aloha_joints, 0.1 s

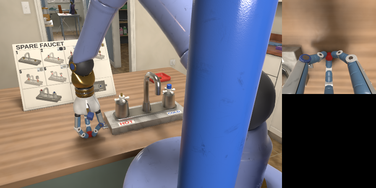R joints -18 44 9 104 -11 33 -25, 481 199 854, 0 1 -100, 51 86 1, 13, tips 0 -15 146, 13 7 146, -12 7 146. Torso joints 580. Base. Camera -179 263 1290, 85 -34 -41, -37 -93 -1
[-0.314, 0.769, 0.162, 1.808, -0.198, 0.574, -0.439, 0.09, 0.000, -0.015, 0.146, 0.013, 0.007, 0.146, -0.012, 0.007, 0.146, 0.580, 0.000, 0.000, 0.000]

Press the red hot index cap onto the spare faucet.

[-0.312, 0.764, 0.163, 1.809, -0.198, 0.578, -0.440, 0.00, 0.000, -0.008, 0.142, 0.003, 0.002, 0.142, -0.003, 0.003, 0.141, 0.580, 0.000, 0.000, 0.000]
